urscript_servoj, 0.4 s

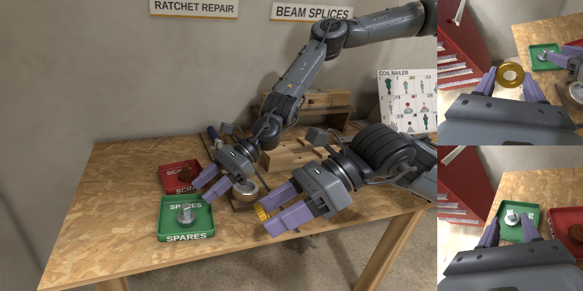R joints 79 4 -123 61 -3 -21 -68, 705 86 83, 72 46 -53, 54 -84 0, 46. L joints 7 9 -25 112 48 -61 151, 579 221 147, 80 16 -58, 3 -97 -23, 56. Torso joints 435. Base. Camera 668 516 443, 1 -88 -48, -100 -3 4
servoj([1.3872, 0.0707, -2.1490, 1.0649, -0.0485, -0.3679, -1.1848]) # right
rq_move(131) # right
servoj([0.1181, 0.1509, -0.4367, 1.9577, 0.8330, -1.0587, 2.6341]) # left
rq_move(103) # left
set_torso([0.435])
set_base([0.000, 0.000, 0.0000])

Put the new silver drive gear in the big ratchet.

servoj([1.3795, 0.0602, -2.1489, 1.0450, -0.0482, -0.3602, -1.1861]) # right
servoj([0.1178, 0.1508, -0.4361, 1.9588, 0.8321, -1.0580, 2.6344]) # left
rq_move(128) # left
set_base([0.000, 0.000, 0.0002])
